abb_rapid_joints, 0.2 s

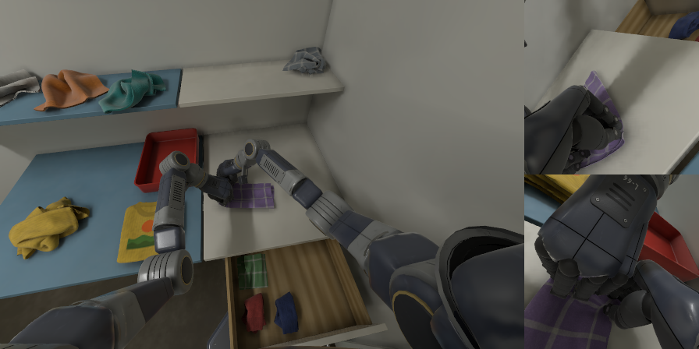R joints -2 49 -38 42 58 -59 -56, 590 36 775, 1 1 -100, 32 95 2, 0, tips 13 39 124, 21 48 125, 2 48 125, -12 47 122, -28 49 109. L joints -10 36 12 57 32 -99 -105, 508 60 780, 7 -6 -100, 31 95 -4, 0, tips 14 -40 125, 22 -49 125, 4 -48 125, -13 -47 122, -28 -49 109. Torso joints 586. Base. Head -10 52. Camera 112 -17 1440, 60 -10 -79, -17 -98 0
T_ROB_R: MoveAbsJ [-1.7,48.7,-37.9,41.5,58.0,-59.3,-55.8], vmax, fine, tool0;
T_ROB_R: g_MoveTo 0.0;
T_ROB_R: Set_thumb [12.8,39.5,123.6];
T_ROB_R: Set_index [21.4,48.1,125.0];
T_ROB_R: Set_middle [2.0,48.0,125.2];
T_ROB_R: Set_ring [-12.4,47.3,121.8];
T_ROB_R: Set_little [-27.8,49.3,109.4];
T_ROB_L: MoveAbsJ [-10.1,36.2,11.7,56.8,32.3,-98.9,-105.3], vmax, fine, tool0;
T_ROB_L: g_MoveTo 0.0;
T_ROB_L: Set_thumb [13.8,-39.7,125.3];
T_ROB_L: Set_index [21.9,-49.1,125.3];
T_ROB_L: Set_middle [4.0,-48.4,125.5];
T_ROB_L: Set_ring [-12.9,-47.4,121.7];
T_ROB_L: Set_little [-27.6,-48.5,109.4];
Set_torso [585.7];
Set_base [0.0,0.0,0.0];
Set_head [-10.0,51.9];

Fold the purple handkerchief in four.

T_ROB_R: MoveAbsJ [-1.5,48.6,-37.9,41.7,57.8,-59.7,-55.6], vmax, fine, tool0;
T_ROB_R: Set_thumb [20.9,77.3,101.8];
T_ROB_R: Set_index [17.8,25.7,112.6];
T_ROB_R: Set_middle [5.2,37.0,118.7];
T_ROB_R: Set_ring [-12.4,48.1,121.8];
T_ROB_R: Set_little [-27.7,49.3,109.4];
T_ROB_L: MoveAbsJ [-10.2,36.3,11.7,57.3,32.4,-99.4,-104.8], vmax, fine, tool0;
T_ROB_L: Set_thumb [21.0,-83.9,99.5];
T_ROB_L: Set_index [17.5,-24.6,112.3];
T_ROB_L: Set_middle [5.2,-36.0,118.5];
T_ROB_L: Set_ring [-12.9,-47.5,121.7];
T_ROB_L: Set_little [-27.8,-49.0,109.4];
